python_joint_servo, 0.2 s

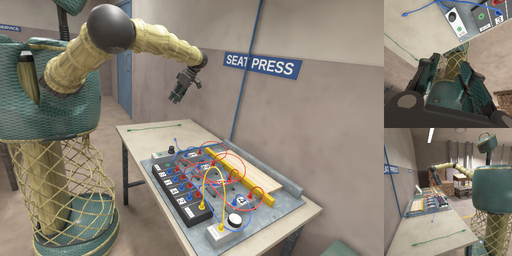R joints 136 53 50 109 -40 -86 78, 598 -245 406, -36 25 -90, -58 -82 0, 42. Torso joints 719. Base. Camera 370 -1215 649, 31 87 -38, 95 -28 12
arm.servo_j([2.372, 0.919, 0.874, 1.909, -0.697, -1.509, 1.357])
arm.gripper.move(0.042)
torso.move(0.719)
base.move(0.000, 0.000, 0.000)

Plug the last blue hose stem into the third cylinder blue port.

arm.servo_j([2.317, 0.881, 0.890, 1.866, -0.570, -1.426, 1.452])
